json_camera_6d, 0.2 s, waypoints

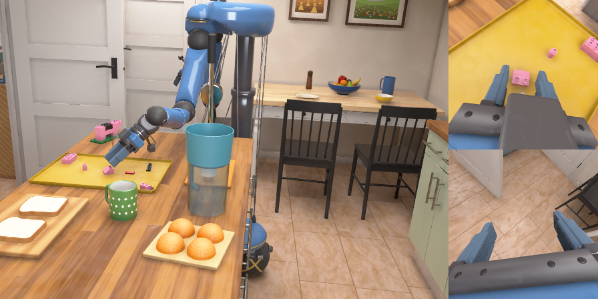R -276 -446 2878, -40 42 82, 63 -52 57, 94. L -396 36 1567, -69 70 -17, -50 -29 81, 46. Base. Camera 599, 5 -95 -32
{"right": {"position": [-0.276, -0.446, 2.878], "rotation": [-0.665, -0.744, 0.061, 0.633, -0.519, 0.574], "gripper": 0.094}, "left": {"position": [-0.396, 0.036, 1.567], "rotation": [-0.521, -0.649, -0.555, -0.501, -0.295, 0.814], "gripper": 0.046}, "base": [0.000, 0.000, 0.000]}

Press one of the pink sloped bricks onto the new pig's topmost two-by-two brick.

{"right": {"position": [-0.276, -0.446, 2.877], "rotation": [-0.665, -0.744, 0.061, 0.633, -0.519, 0.574], "gripper": 0.094}, "left": {"position": [-0.403, 0.050, 1.568], "rotation": [-0.520, -0.648, -0.556, -0.502, -0.295, 0.813], "gripper": 0.046}, "base": [0.000, 0.000, 0.000]}
